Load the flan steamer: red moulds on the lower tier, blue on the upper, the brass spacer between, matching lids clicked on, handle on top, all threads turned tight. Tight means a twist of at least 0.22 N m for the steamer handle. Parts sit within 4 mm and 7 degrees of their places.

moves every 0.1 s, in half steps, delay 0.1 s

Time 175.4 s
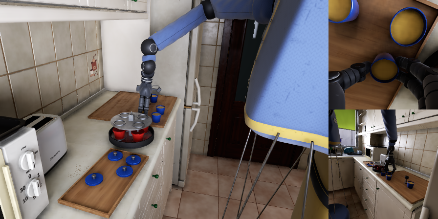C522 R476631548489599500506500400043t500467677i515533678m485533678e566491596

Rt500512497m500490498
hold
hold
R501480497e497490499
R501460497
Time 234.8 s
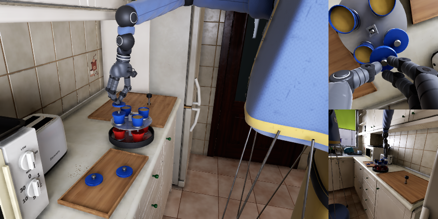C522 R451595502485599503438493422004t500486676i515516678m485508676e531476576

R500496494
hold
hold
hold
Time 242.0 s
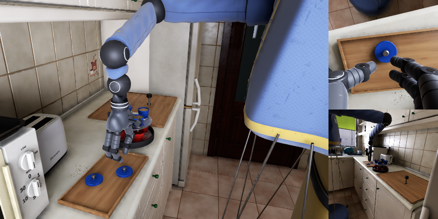C522 R467624429500600500455500411026t500475677i515523679m485523678e491499526

hold
hold
R504510492
R509522488
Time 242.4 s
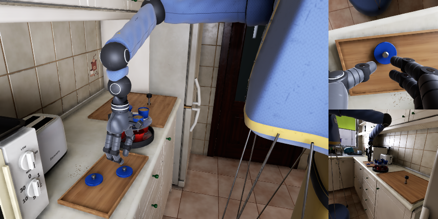C522 R467624429500600500455500411026t500475677i515523679m485523678e491500526

R509536488502502499500
R506540492
R502536495
R503524497
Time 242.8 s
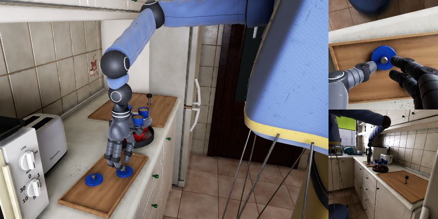C522 R468632427501600500454501411026t500475677i515523679m485523678e490506523

R502510499
hold
hold
hold
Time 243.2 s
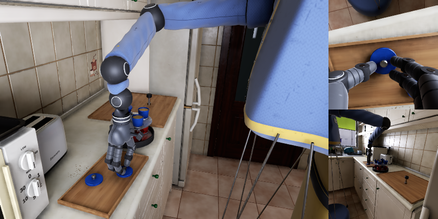C522 R468634427500600500454500411026t500475677i515523678m485523678e490507523

Rt500505500i500494500m500495500
hold
Rt500506500
Rt500506500i500494500m500495500
Rt500506500i500494500m500495500
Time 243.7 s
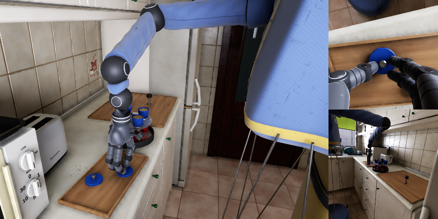C522 R468634427500600500454500411016t500480677i515518679m485518678e490507523

Rt500506500i500495500m500495500
Rt500501499i500498499m500499500
Rt500505497i500495497m500498498
Rt500510495i500491496m500494497
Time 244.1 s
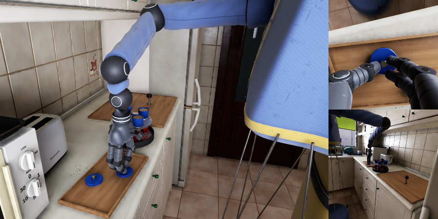C522 R468634427500600500454500411010t500483677i515516679m485514678e490507523

Rt500513495i500489496m500492497
Rt500512495
Ri500488496
Rm500498499
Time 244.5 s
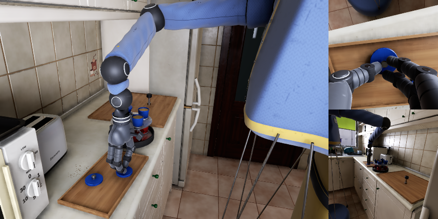C522 R468634427500600500454500411003t500486675i515515678m485506675e490507523

hold
hold
R499486498
R501468504
R500450525500502500500e511462530
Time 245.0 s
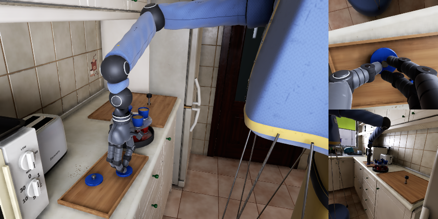C522 R468631428500600500454500411002t500486675i515516678m485506674e490505524

R503442550500506500500e522456551
R504438571500508500500e533450569
R503436582500508500500
R503438586500510500500
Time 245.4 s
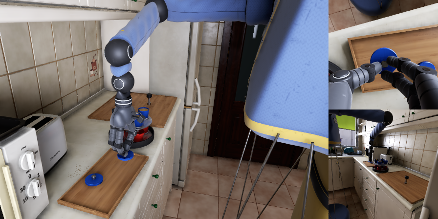C522 R468618444500600500449499414002t500486675i515516678m485506674e497495538

R501434587502510499500
R502438584501510497500
R501436582501510497500t500510496i500486495e555454572
R502438584502510499500e555452565
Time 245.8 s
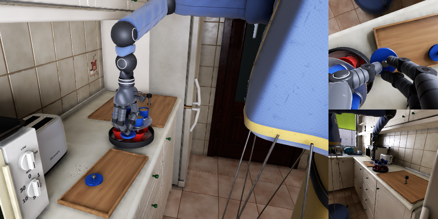C522 R468605462500600500443500418002t500486675i515516678m485506674e508485553

R504440583502510499500e559448564
R503446580500510500500e556430550
R504456573500510500500e553434543
R501470551502508499500
